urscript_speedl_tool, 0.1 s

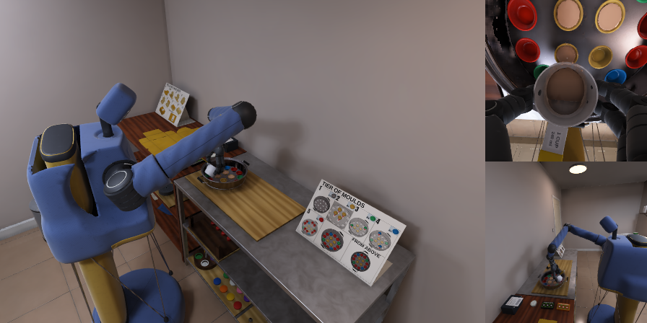R -159 994 1530, -18 97 -15, 63 0 -77, 71, tips 0 -49 177, 15 45 178, -15 43 178. Base. Camera 1093, 1 52 85, 100 -2 0

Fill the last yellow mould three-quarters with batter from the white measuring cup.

speedl(in_tool([-0.002, 0.081, -0.002, 0.02, 0.01, -0.01]), a=5)
rq_move(161)
set_thumb([0.000, 0.000, 0.000])
set_index([0.000, 0.000, 0.000])
set_middle([0.000, 0.000, 0.000])
set_base([0.000, 0.000, 0.00])
